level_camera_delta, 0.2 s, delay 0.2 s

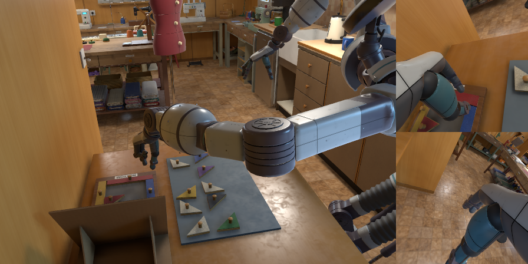R 307 514 1721, 0 100 0, -97 0 25, 119, tips 21 -14 152, 30 130 154, 6 130 155. L -218 648 1072, 1 100 0, 77 -1 -64, 12, tips 21 -36 153, 23 -81 155, 9 -54 92. Base. Camera 738, -2 44 90, 100 4 0

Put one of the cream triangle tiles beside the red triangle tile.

R500500500t500500500i500500500 L576502579500492500500t500500500i500501500m500500500 B500500500
